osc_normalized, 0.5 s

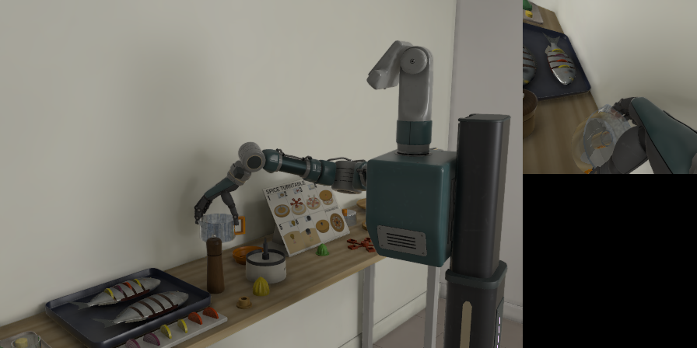R 642 -21 155, 1 0 -100, 90 44 1, 96, tips 15 -10 123, 21 106 123, 4 105 125, -12 103 122, -28 100 105. Base. Camera -310 1103 608, 56 -80 -21, -82 -57 -2

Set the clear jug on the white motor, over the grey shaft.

[-0.231, -0.054, 0.091, -0.008, 0.003, 0.567, -0.78, 0.000, 0.000, 0.000, 0.000, 0.000, 0.000, 0.000, 0.000, 0.000, 0.000, 0.000, 0.000, 0.000, 0.000, 0.000, 0.000, 0.000, 0.000]
